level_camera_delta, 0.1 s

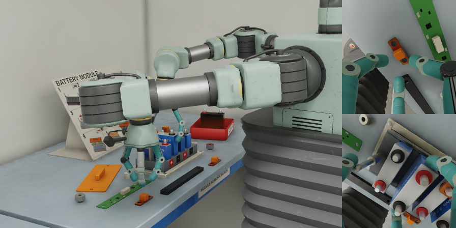R -44 431 1512, -12 97 -21, 48 24 84, 105, tips 0 -71 146, 50 22 148, -50 23 148. L -84 465 1236, 1 100 0, -87 1 50, 35, tips 0 26 146, 22 -13 147, -22 -13 147. Base. Camera 1392, -1 23 97, 100 2 0

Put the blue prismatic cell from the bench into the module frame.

R501499500500499500485t500502501i476496498m524496498 L500500500500500500501t500500500i500499500m500500500 B500500500
